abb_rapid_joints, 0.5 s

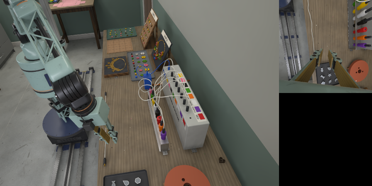R joints 15 54 73 16 52 30, 985 -181 142, 10 20 -97, 81 54 20, 26. Torso joints 140. Camera 1434 -450 844, -51 55 -66, 77 63 -7
MoveAbsJ [15.1,53.7,73.0,16.4,51.8,30.5], vmax, fine, tool0;
g_MoveTo 26.3;
Set_torso [139.6];

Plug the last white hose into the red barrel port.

MoveAbsJ [12.5,55.2,79.2,-5.5,39.9,35.3], vmax, fine, tool0;
